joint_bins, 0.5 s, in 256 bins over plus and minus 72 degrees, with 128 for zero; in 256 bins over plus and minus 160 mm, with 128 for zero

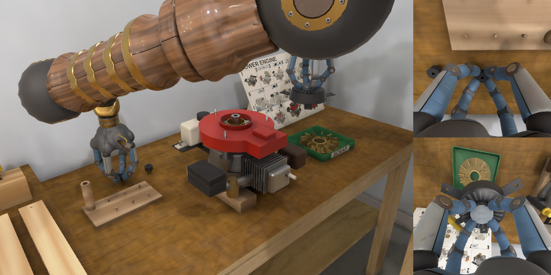R joints 55 101 -110 101 96 -68 -17, 685 -353 982, 1 -1 -100, 50 86 0, 41, tips 0 -31 177, 30 0 177, 1 30 177, -31 0 177. L joints 39 71 -100 63 77 -72 -8, 804 322 775, 0 0 -100, -81 59 0, 19, tips 0 20 178, 19 1 178, 0 -19 178, -20 0 178. Torso joints 368. Base. Camera -173 508 1373, 79 -41 -45, -48 -88 -4

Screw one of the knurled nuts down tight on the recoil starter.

116 137 136 139 135 123 155 35 128 128 128 128 128 128 128 128 128 128 128 128 131 132 130 135 130 123 131 6 128 128 128 128 128 128 128 128 128 128 128 128 128 128 128 128
